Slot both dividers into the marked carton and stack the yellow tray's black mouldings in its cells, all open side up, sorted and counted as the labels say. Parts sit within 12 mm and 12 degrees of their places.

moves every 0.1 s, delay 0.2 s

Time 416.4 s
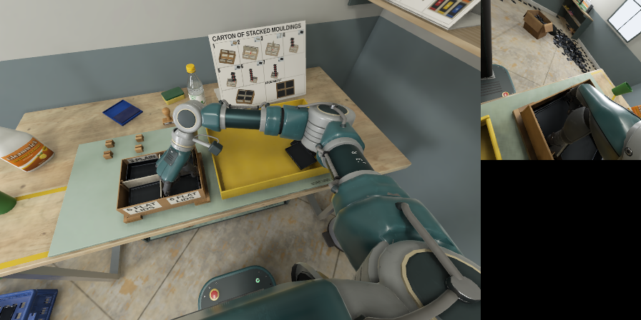C556 R457627316500600500433500425054t513502626i511598624m506543574r490540566l479539560e549578325

R499500499t502504498i504486501
R499499499t501506499
R499497498t500504500
R500491498t500506500
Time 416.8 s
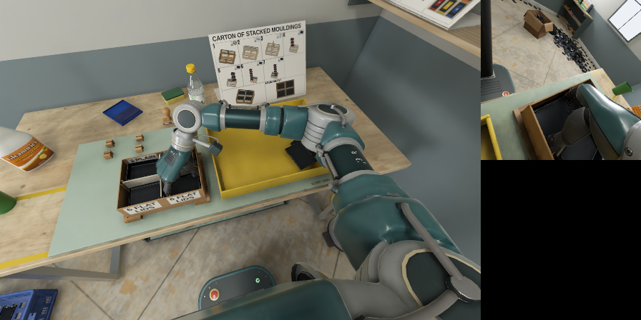C556 R457628316500600500433500425047t515503624i515587625m506543574r490540566l479539560e549578325

R500483499t501513500i501487500m500500499r500500499l500500499
R499469500501503500500t500501500i500499500m501500500r500500499l499500500
R502459500501507500500t500499500m500500501r500500501
R518463505501514499500t500496500m500500501r500500501l500500501
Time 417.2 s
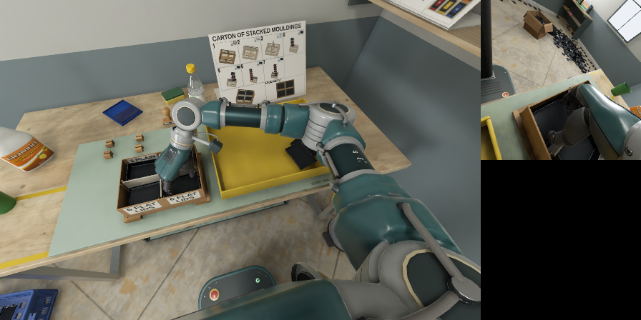C556 R457621316500600500432500426031t515514624i516577625m506543574r490540566l479539559e550575326

R537477512501520499500l501500500e546482494
R550490517501522499500
R554496518501522499500
R553499517502521499500
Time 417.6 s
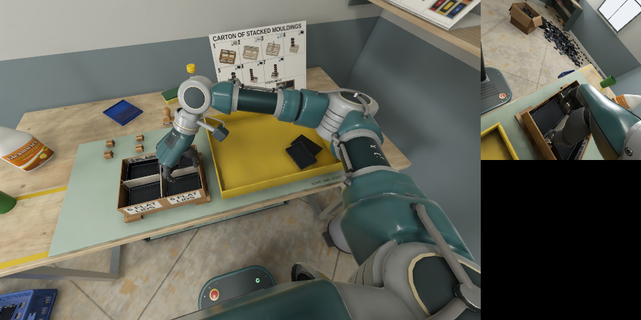C556 R469610320501600502417502444038t515510624i515583625m506543575r490540566l479539560e566568324

R553500517502521499500
R553500517502521499500
R554500518502521499500e549489465
R554500518502521499500e545487463
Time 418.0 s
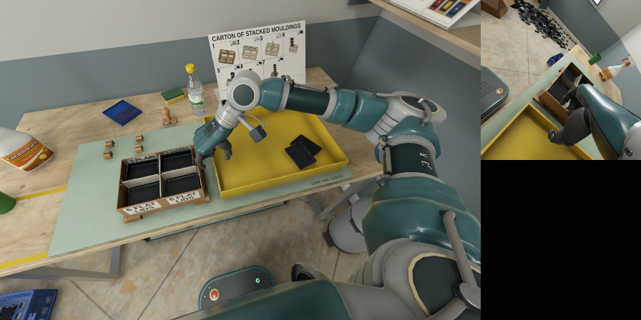C556 R488610326503600503405504468038t515510624i515583625m506543575r490540566l479539560e588566312

R553499517502521500500e542488460
R553500517502521500500e537490459
R554499517503521499500e534488458
R554500518503521499500
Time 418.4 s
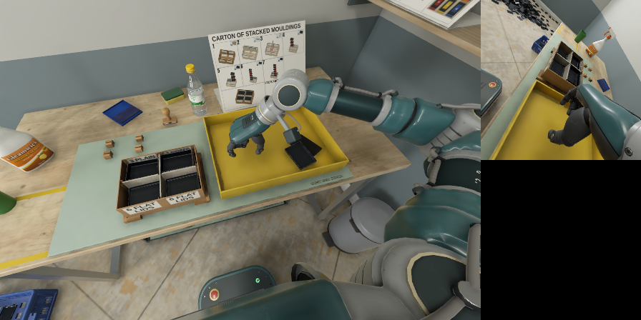C556 R510610333504600505400504497038t515510624i515583625m506543575r490540566l479539560e605561297

R554500517503521500500
R554500517502521500500
R553500517502521500500
R550504516503520500500
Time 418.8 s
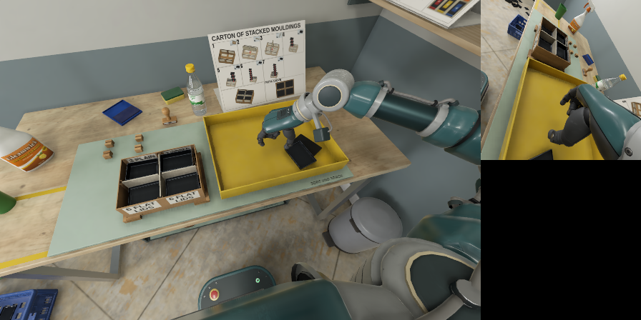C556 R534610342506600507405504530038t515510624i515583625m506543575r490540566l479539560e615556281

R545511514503519500500
R530523509503516499500
R514531504502512499500
R502524500501506500500
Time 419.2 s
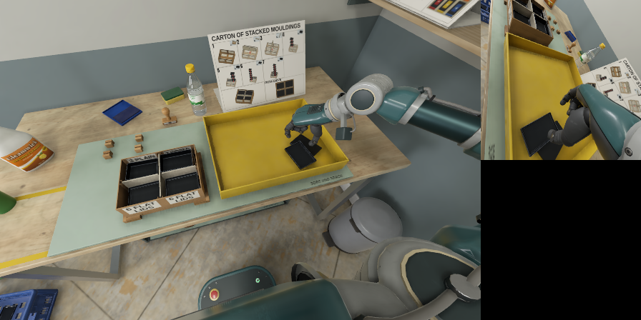C555 R552614348508599508416502554038t515510624i515583625m506543575r490540566l479539560e619553271

R499510499
hold
R499499498
hold
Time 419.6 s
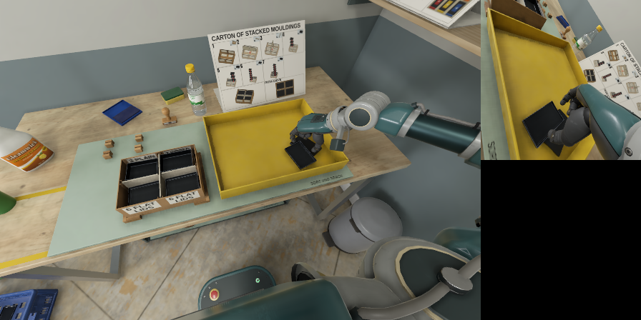C556 R553621348508599508419502559038t515510624i515583625m506543575r490540566l479539560e619554270

R500505499
R501517500
R501527500
R501530501
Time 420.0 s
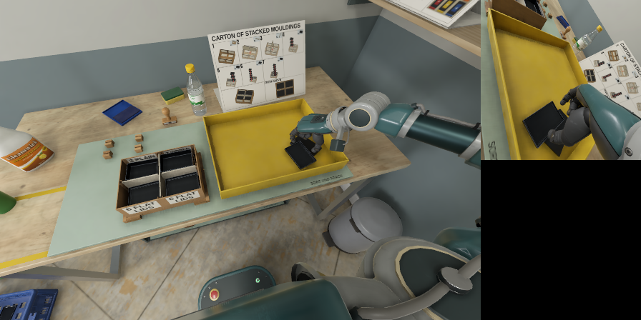C555 R554623348508599509419502559038t515510624i515583625m506543575r490540566l479539560e619554271

R501525500
R501517500
R500508499501500500500
R499503499
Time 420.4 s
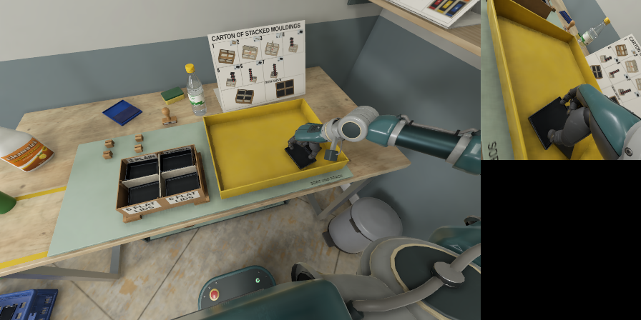C556 R554633349508599508419502559038t515510624i515583625m506543575r490540566l479539560e618556273

hold
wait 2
Rt499491500i503508500
Rt498491501i503505501
Ri503508500
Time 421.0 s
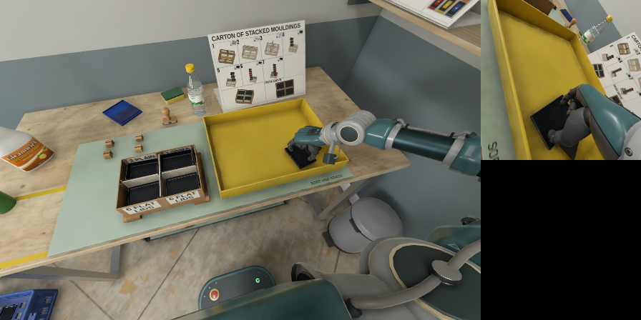C555 R554634349508599509419502559038t515510624i515583625m506543575r490540566l479539560e618556274

Rt498493500i504507500
Rt497490498i504508499
Rt497486497i504508499
Rt497484496i503508499
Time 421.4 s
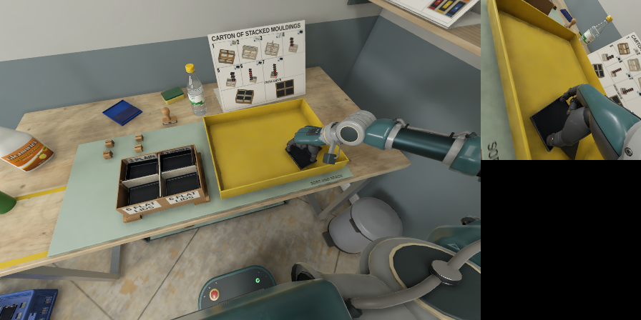C555 R554634349508599509419501559054t513499625i520593626m506543575r490540566l479539560e618556274

Rt498484496
Rt499487496i501508499
Rt501490497i500508499
Rt502491498i499508499
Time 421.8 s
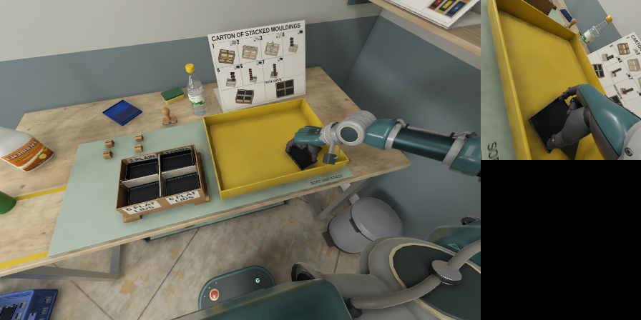C555 R554634349508599509419501559056t511496624i522590626m506543575r490540566l479539560e618556274

Ri498508499
hold
hold
hold
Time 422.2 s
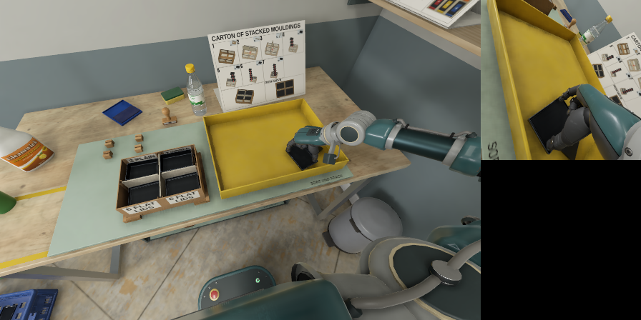C555 R554634349508599509419501559057t512495625i520590626m506543575r490540566l479539560e618556274

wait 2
Rt501501500i499498501
Rt502500499i500507499
Ri500508499
Rt502502500i500508499
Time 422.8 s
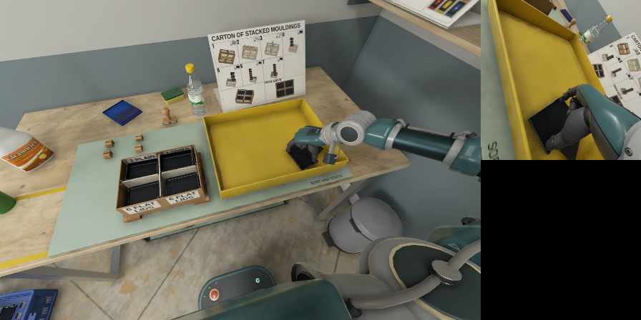C555 R554634349508599509419501559056t513495624i519590627m506543575r490540566l479539560e618556274

Rt502499499i501508498
Rt501493499i501508498
Rt500490498i501508498
R498500499
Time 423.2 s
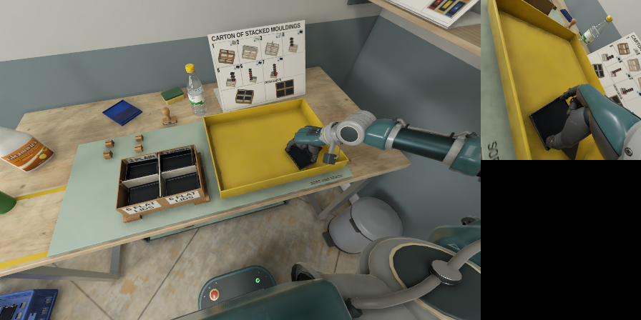C555 R554634349508599509419501559055t514499624i520594626m506543575r490540566l479539560e618556274

Rt499496500i500501500
hold
Ri499502500
Rt498494499i499503500
Rt498491498i500504499
R500498499t498489498i500507499
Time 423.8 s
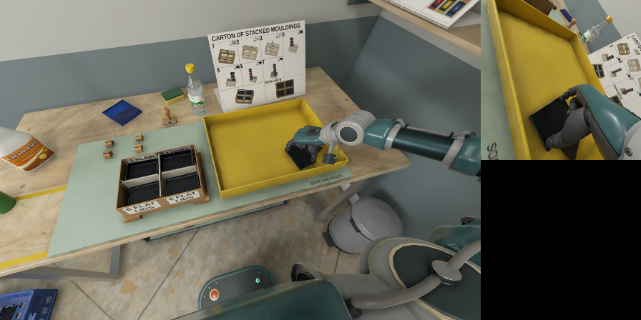C555 R554634349508599509419501559055t514498625i519592626m506543575r490540566l479539560e618557274

R500495498
R499493498
Rt501499500i502508499
Rt501498500
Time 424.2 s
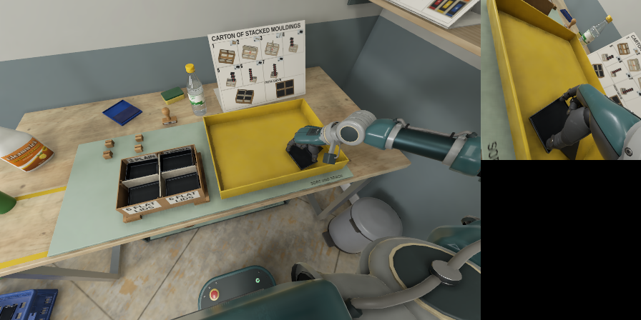C556 R554633349508599509419501559056t512496624i519591627m506543575r490540566l479539560e618556273

Rt502496499i503508498
Rt501492498i502508498
Rt501489497i501508498
Rt500488497i498508498
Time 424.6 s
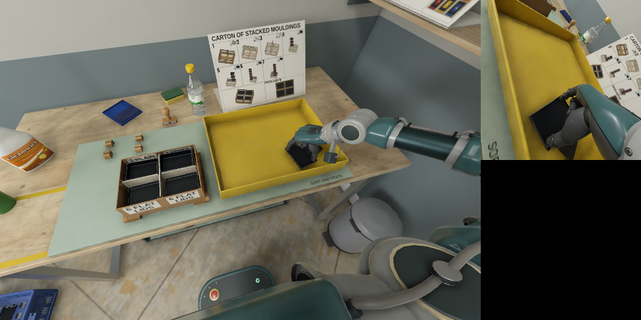C556 R554633349508599509419501559055t514499625i521594626m506543575r490540566l479539560e618556273

hold
hold
hold
hold
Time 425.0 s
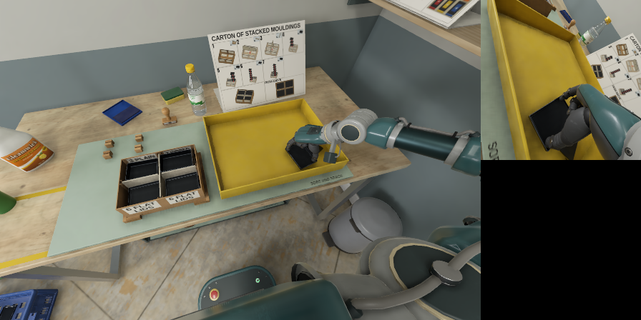C555 R554633349508599509419501559056t514497624i519592626m506543575r490540566l479539560e618556273

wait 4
R499479499500497500500
R498458499499493500500
R494444498498486499500
R487447496497481499500
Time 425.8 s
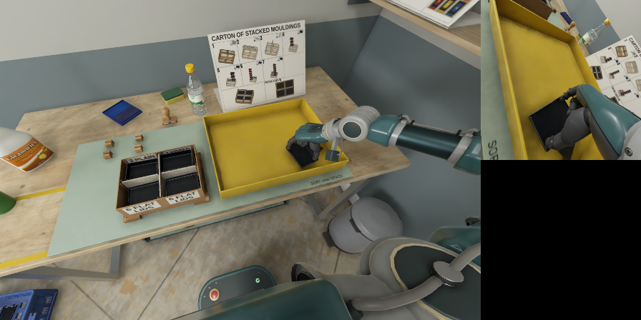C556 R554625349508599509417502556056t514497624i519592626m506543575r490540566l479539560e619555271

R470462492497478500500
R454479487497478500500
R444493483497478499500e485509535
R443497482497480500500e482507536
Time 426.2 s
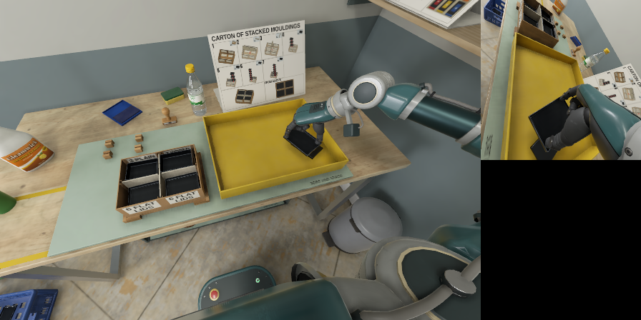C555 R541609345506600507404504526056t514497624i519592626m506543575r490540566l479539560e617556277

R443499482497481500500
R443500481498481500500
R443499482498480500500
R443499482498480501500
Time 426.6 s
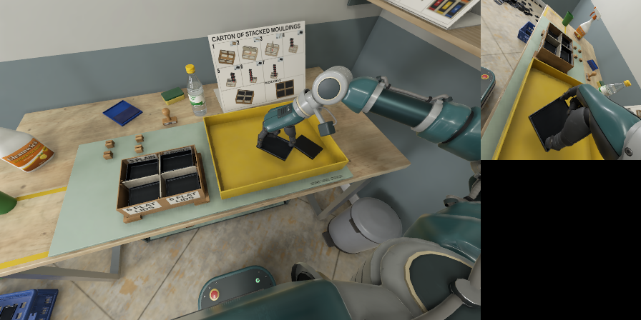C556 R518610338505600505400505499056t514497624i519592626m506543575r490540566l479539560e608560293

R443499482498481501500e462510539
R443500481498481501500e458507538
R443500481498481500500
R443500481498481501500
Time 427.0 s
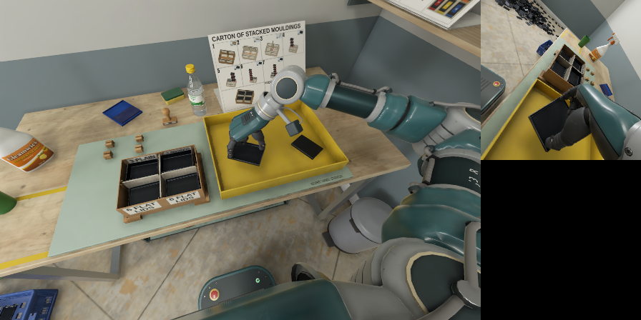C556 R499610332503600504403504475056t514497624i519592626m506543575r490540566l479539560e593564309

R443499481499481501500
R444499481499481501500
R444499482499481501500e443504523
R445501482499481501500e441502519
